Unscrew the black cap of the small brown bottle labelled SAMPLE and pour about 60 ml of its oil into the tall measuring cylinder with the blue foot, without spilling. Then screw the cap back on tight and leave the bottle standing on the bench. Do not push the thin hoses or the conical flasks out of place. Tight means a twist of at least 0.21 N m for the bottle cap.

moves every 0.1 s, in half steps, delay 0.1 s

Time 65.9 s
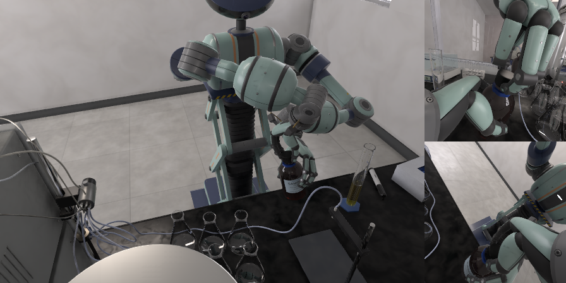C537 R548640413522597491450519585029t515522624i523565625m507565626r490543556e486574442 L552661410460572443435522573061t517489625i520414627m503413626r487413622e628651490

R501500504523596493500e455544474
R500498504523596495500 L498494504498498500500t499456487m502522495
R500498502523596495500 L498494504498496498500
R502498502523596495500 L499494506498496498500
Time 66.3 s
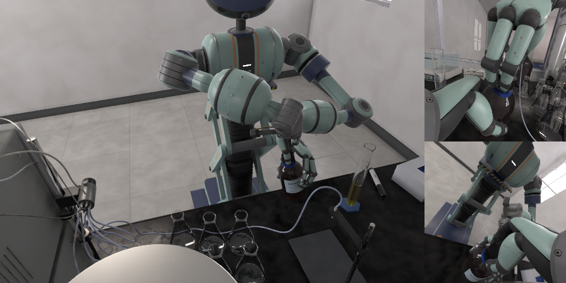C537 R548640413520598493523502597029t516522624i523565625m507565626r490543556e472578438 L552661410461571442433522571061t516489625i520414627m504413626r487413622e627652489

R502498502523598493500 L499494506498496500500
R502498502523598493500t500515497m499494498 L499494506498496500500
R502498500523596495500e454482514
R502500500521596494500 L498496504498496498500
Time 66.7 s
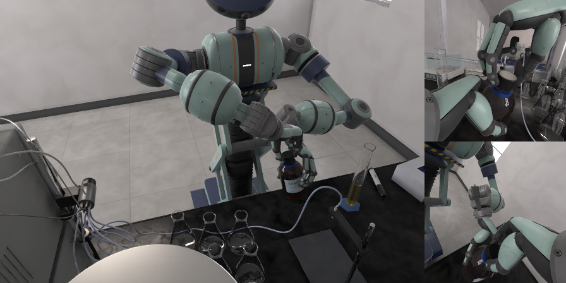C537 R548640413520598496582485555029t515522624i523565625m506565625r490543556e454575440 L552661410463571440431522569061t516489625i520414627m504413626r487413622e626652489

R502500500521596494500
R502498500523596493500 L499494506498496500500
R502498500521592493500 Lt501456487r500505500
R500498500513562496500
